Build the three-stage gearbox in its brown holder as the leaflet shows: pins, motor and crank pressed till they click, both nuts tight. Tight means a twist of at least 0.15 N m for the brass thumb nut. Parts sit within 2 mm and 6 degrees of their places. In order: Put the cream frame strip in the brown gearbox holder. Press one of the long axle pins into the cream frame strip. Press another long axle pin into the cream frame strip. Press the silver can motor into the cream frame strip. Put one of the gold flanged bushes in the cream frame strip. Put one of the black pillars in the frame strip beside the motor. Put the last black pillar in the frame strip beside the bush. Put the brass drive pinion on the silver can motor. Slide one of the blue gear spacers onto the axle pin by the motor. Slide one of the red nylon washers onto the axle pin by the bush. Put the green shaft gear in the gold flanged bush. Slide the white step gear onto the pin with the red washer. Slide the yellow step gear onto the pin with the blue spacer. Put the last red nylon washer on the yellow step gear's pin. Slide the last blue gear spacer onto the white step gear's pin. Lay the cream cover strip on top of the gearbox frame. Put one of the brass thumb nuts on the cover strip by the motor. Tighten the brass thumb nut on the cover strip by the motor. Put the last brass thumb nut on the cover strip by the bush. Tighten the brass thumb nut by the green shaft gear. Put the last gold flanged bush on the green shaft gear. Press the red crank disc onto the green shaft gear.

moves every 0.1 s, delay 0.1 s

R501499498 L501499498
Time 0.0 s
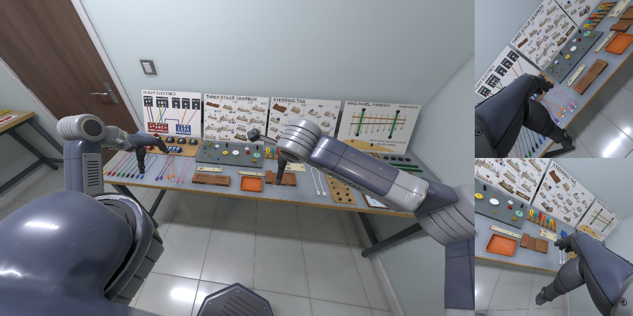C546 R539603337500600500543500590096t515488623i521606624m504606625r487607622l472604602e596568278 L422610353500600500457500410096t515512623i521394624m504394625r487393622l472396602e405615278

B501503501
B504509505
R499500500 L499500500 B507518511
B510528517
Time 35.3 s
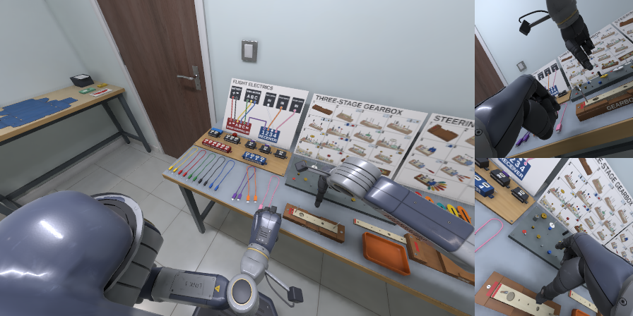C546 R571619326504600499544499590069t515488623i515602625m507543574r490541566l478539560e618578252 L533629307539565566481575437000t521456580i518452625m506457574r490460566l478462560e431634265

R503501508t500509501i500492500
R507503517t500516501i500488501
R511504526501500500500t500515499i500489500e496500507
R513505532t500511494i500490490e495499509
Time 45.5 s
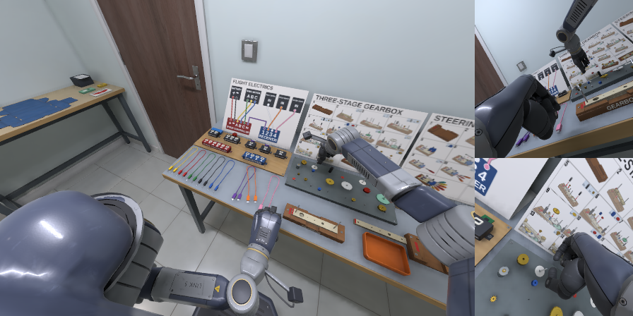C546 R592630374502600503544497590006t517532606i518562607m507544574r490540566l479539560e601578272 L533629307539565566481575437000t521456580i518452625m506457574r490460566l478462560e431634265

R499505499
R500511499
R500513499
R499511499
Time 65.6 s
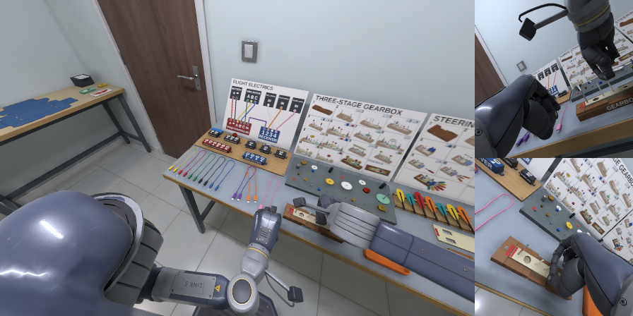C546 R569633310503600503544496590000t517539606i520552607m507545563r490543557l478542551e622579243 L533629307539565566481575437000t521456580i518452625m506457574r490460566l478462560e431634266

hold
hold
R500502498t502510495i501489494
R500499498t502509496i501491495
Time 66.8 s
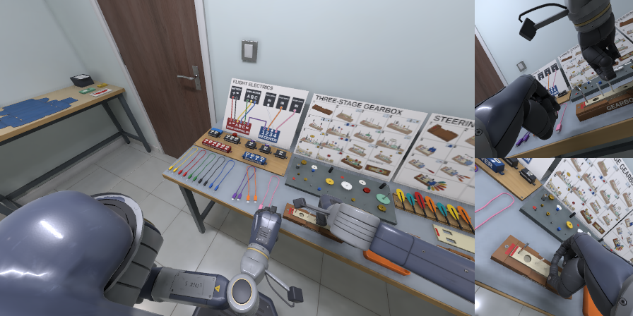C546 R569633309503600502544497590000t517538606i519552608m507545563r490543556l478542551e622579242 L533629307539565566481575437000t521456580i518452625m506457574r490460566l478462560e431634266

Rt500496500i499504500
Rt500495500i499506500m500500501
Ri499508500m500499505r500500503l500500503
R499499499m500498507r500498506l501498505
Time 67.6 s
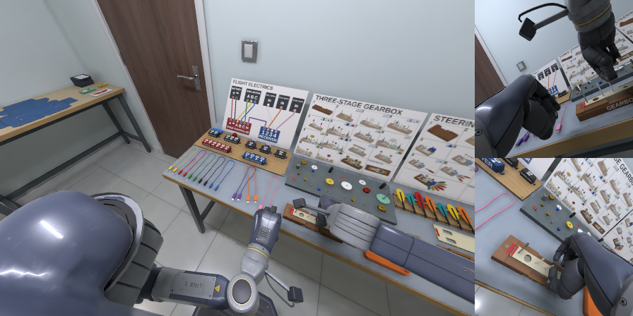C546 R568633309503600502544497590004t517533606i518562608m507543572r490541563l478540557e622579242 L533629307539565566481575437000t521456580i518452625m506457574r490460566l478462560e431634266

Rm499500502r500500502l500500502
Rl500500501
hold
R500498500
R500492500
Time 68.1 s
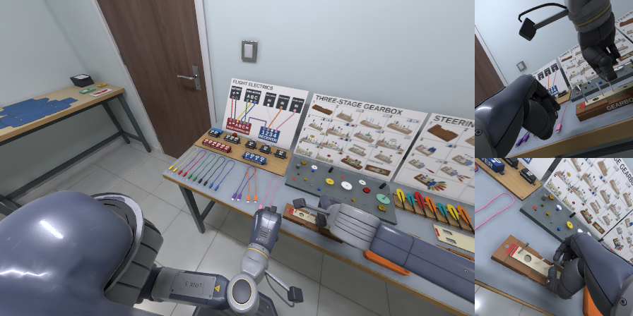C546 R569633309503600502544497590004t518533606i518562608m506543574r490540566l479539559e622579242 L533629307539565566481575437000t521456580i518452625m506457574r490460566l478462560e431634266

R499486499
R499484499
R499484501
R499485504
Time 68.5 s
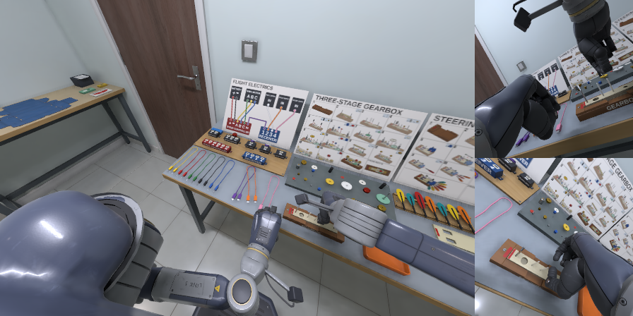C546 R569626309503600502544497590004t518533606i518562608m506543574r490540566l479539559e622576243 L533629307539565566481575437000t521456580i518452625m506457574r490460566l478462560e431634266

R500488508500499499500
R500492513500497500500e498492506
R500493518500496500500
R500493523500495500500
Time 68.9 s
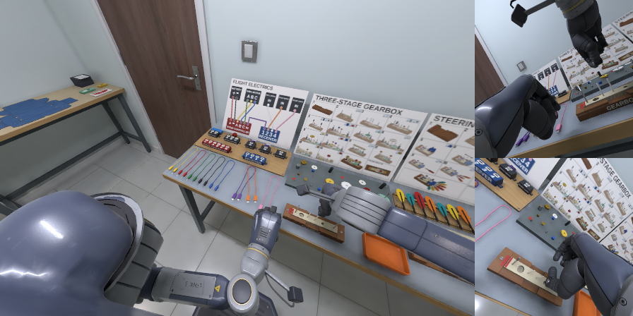C546 R569623315504600502541497591004t518533606i518562608m506543574r490540566l479539559e622573246 L533629307539565566481575437000t521456580i518452625m506457574r490460566l478462560e431634266

R500493527500494500500
R500493525500494500500
R500494520500495500500
R500497510e499495504
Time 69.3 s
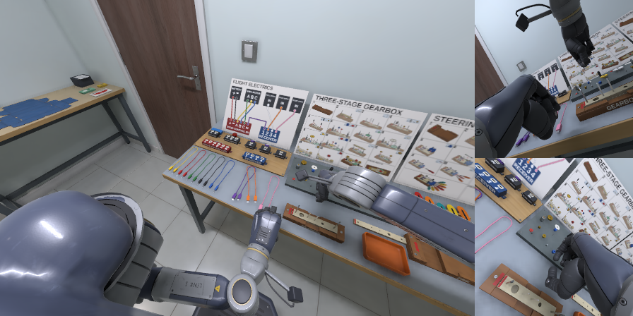C546 R569620326503600501533498594004t518533606i518562608m506543574r490540566l479539559e620572250 L533629307539565566481575437000t521456580i518452625m506457574r490460566l478462560e431634265

hold
R499499499
hold
hold
Rt500497505i499503505m500500504
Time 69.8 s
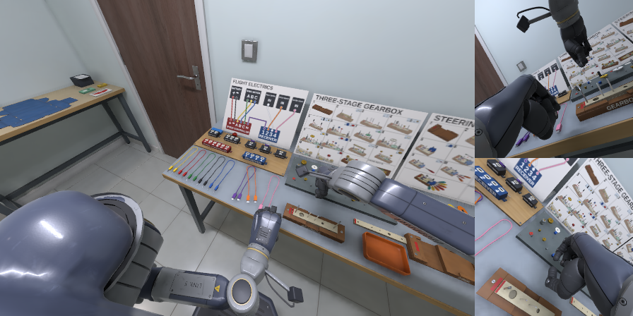C546 R569619327503600502533497594004t518533606i518562608m506543574r490540566l479539559e620570250 L533629307539565566481575437000t521456580i518452625m506457574r490460566l478462560e431634265

Rt500485514i499517515m499505522
Rt499469518i501532517m499528544
Rt499461512i503537510m500552545
Rt500471504i505524502m501553528
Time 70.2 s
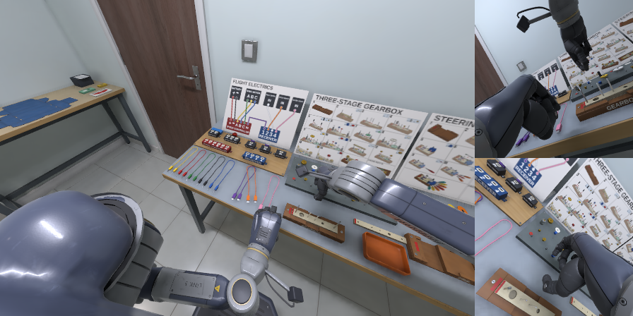C546 R569619327503600502533497594059t517505625i519593626m505566617r490540566l479539559e620571250 L533629307539565566481575437000t521456580i518452625m506457574r490460566l478462560e431634265

Rt498484499i503513499m501539508
Rt498493498i504505499m501519500
hold
Rt499505501i502496501m500497500
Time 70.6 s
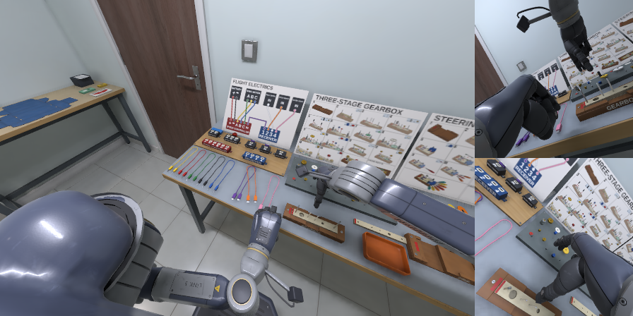C546 R569619327503600502533497594096t515489623i523606624m506605625r490540566l479539559e620571250 L533629307539565566481575437000t521456580i518452625m506457574r490460566l478462560e431634265

R500500507500497500500t500515501i500485501m500488500
R500501517500493500500t500517501i500485501m500487500
R500502526500489501500t500513500i500488500m500488500
R501502533500486501500t500512500i500489500m500488500
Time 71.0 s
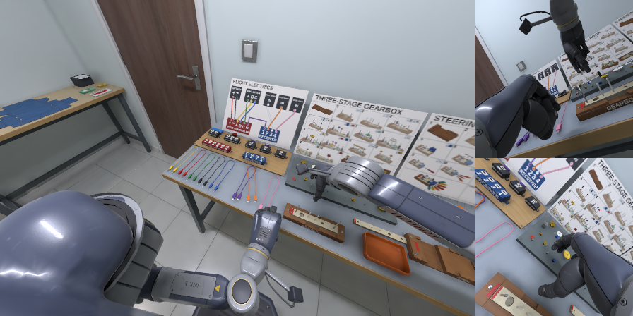C546 R569620333502600502524498597072t515505624i524590625m506592625r490540566l479539559e619571252 L533629307539565566481575437000t521456580i518452625m506457574r490460566l478462560e431634266

R501502537500485501500t500515500i500488500m500488500e491500515
R501503539500484500500t500515500i500488500m500488500e490498517
R501503540500484500500t500512500i500488500m500488500
R501503540500484501500t500508500i500489500m500488500
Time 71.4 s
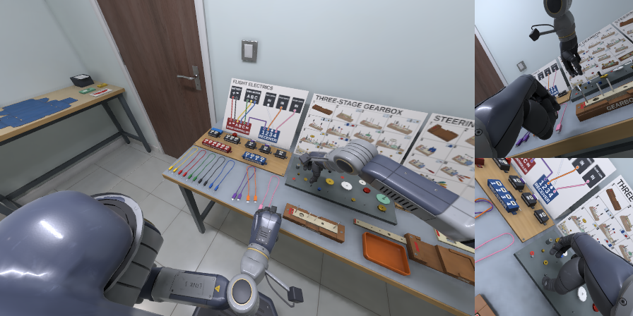C546 R570622350502600501500499600041t515520624i524576626m506578625r490540566l479539559e615572259 L533629307539565566481575437000t521456580i518452625m506457574r490460566l478462560e431634265

R500502538500484501500t500501500i500495500m500495500
R500502535500485500500t500502500i500496500m500495500
R500502530500487500500m500499500
R500503524501490501500t500501500
